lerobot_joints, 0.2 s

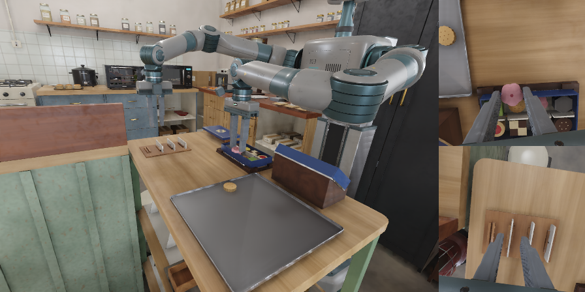R joints 106 27 -124 66 114 -72 119, 755 -267 112, 0 0 -100, -100 -4 0, 30. L joints 79 18 -82 107 81 -98 95, 534 10 77, 0 1 -100, 13 -99 -1, 40. Torso joints 680. Base. Camera 950 603 345, -47 -81 -35, -87 48 5
{"right_j1.pos": 105.6, "right_j2.pos": 26.7, "right_j3.pos": -124.1, "right_j4.pos": 65.9, "right_j5.pos": 114.5, "right_j6.pos": -72.2, "right_j7.pos": 118.8, "right_grip.pos": 23, "left_j1.pos": 79.0, "left_j2.pos": 18.1, "left_j3.pos": -81.9, "left_j4.pos": 106.8, "left_j5.pos": 80.8, "left_j6.pos": -97.7, "left_j7.pos": 94.6, "left_grip.pos": 31, "t1.pos": 680.0, "forward.pos": 0.0, "left.pos": 0.0, "turn_left.pos": 0.0}

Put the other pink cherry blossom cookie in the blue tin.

{"right_j1.pos": 105.6, "right_j2.pos": 26.7, "right_j3.pos": -124.1, "right_j4.pos": 65.9, "right_j5.pos": 114.5, "right_j6.pos": -72.2, "right_j7.pos": 118.8, "right_grip.pos": 23, "left_j1.pos": 78.2, "left_j2.pos": 11.8, "left_j3.pos": -82.7, "left_j4.pos": 107.6, "left_j5.pos": 79.9, "left_j6.pos": -97.9, "left_j7.pos": 97.6, "left_grip.pos": 29, "t1.pos": 680.0, "forward.pos": 0.0, "left.pos": 0.1, "turn_left.pos": 0.0}
